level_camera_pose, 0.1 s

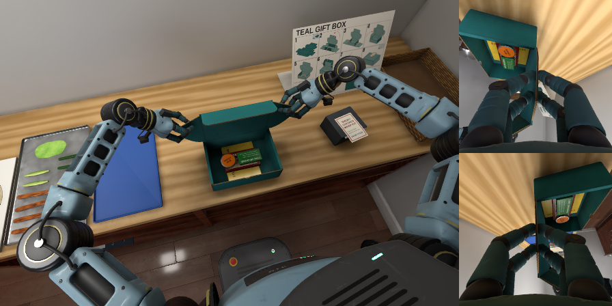R 174 619 448, -63 77 -2, 0 -3 -100, 0, tips 19 -5 131, 19 8 130, -19 9 131, -19 -4 130. L -154 620 375, 59 77 25, -44 4 90, 0, tips 19 9 131, 19 -6 131, -19 -9 131, -19 6 131. Base. Camera 1681, -2 91 42, 100 2 0
R544655362437577498500497400000t500500500i500500500m500500500r500500500 L462655344559577525456504590000t500500500i500500500m500500500r500500500 B500500500

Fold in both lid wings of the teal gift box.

R543654359438577511479497402000t500524484i500467477m500466476r500531477 L463655341551578537439503579000t500475484i500532475m500533476r500469475
